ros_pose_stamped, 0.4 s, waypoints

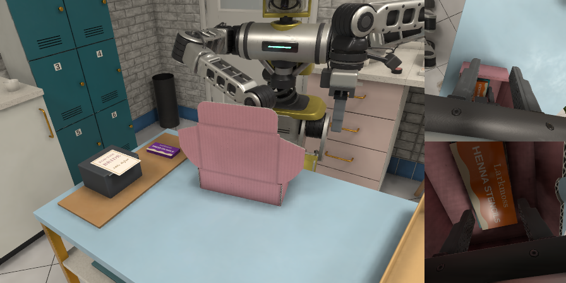R 471 46 32, 0 0 -100, -100 -2 0, 60. L 464 222 207, 9 0 -100, 100 2 9, 41. Base. Camera 1130 250 534, -77 -39 -50, -42 91 -6
right_pose: {position: {x: 0.4714, y: 0.0463, z: 0.0319}, orientation: {x: -0.715, y: 0.699, z: 0.000, w: 0.002}}
right_gripper: {position: 0.0601}
left_pose: {position: {x: 0.4642, y: 0.2221, z: 0.2072}, orientation: {x: 0.698, y: 0.715, z: 0.033, w: 0.030}}
left_gripper: {position: 0.0408}
base: {forward: 0.0000, left: 0.0000, turn_left: 0.000}

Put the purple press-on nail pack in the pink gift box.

right_pose: {position: {x: 0.4720, y: 0.0459, z: 0.0430}, orientation: {x: -0.714, y: 0.700, z: 0.001, w: 0.001}}
right_gripper: {position: 0.0651}
left_pose: {position: {x: 0.4640, y: 0.2222, z: 0.2072}, orientation: {x: 0.698, y: 0.715, z: 0.033, w: 0.030}}
base: {forward: -0.0001, left: 0.0000, turn_left: 0.000}
